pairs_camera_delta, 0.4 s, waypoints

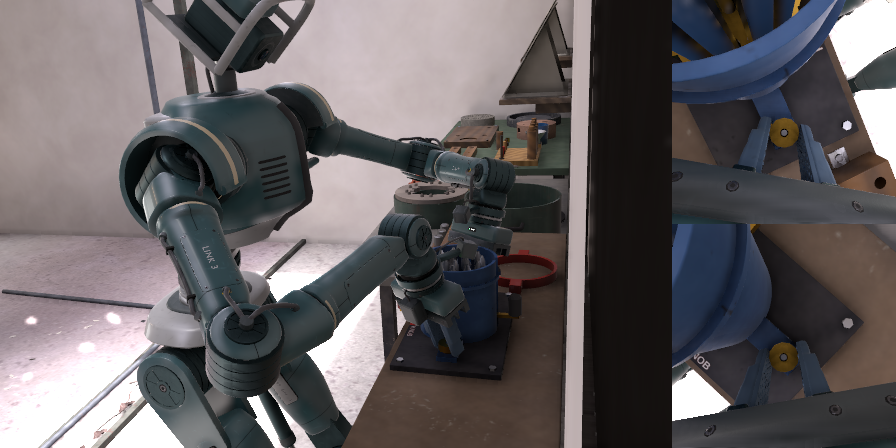R 173 185 1046, 36 81 47, 58 20 -79, 28. L 244 116 1241, -20 97 11, -57 -21 79, 29. Base. Camera 540, -8 -95 -30

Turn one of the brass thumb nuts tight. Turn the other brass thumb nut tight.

R: position x=+0 y=+0 z=-1 rotation rx=-1.8 ry=-20.3 rz=-6.2 grip=+14 | L: position x=+0 y=+1 z=+1 rotation rx=-1.9 ry=-20.9 rz=-6.8 grip=+15 | base forward=+0 left=+0 turn_left=+0.0
